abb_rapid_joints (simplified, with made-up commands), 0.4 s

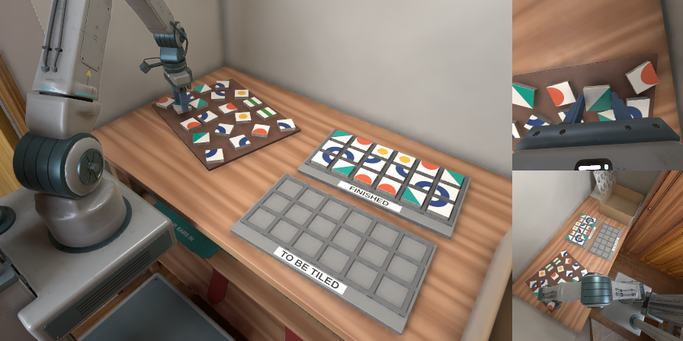R joints -27 37 2 102 -2 41 49, 514 240 870, -1 -1 -100, 33 94 -1, 47. Torso joints 507. Base. Camera -75 -561 1456, 57 47 -67, 64 -77 0
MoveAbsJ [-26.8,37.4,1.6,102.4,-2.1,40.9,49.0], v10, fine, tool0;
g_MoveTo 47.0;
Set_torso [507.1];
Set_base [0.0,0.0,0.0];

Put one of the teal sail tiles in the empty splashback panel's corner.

MoveAbsJ [-19.7,30.5,-0.7,110.2,-0.1,39.7,46.4], v300, fine, tool0;
g_MoveTo 37.1;
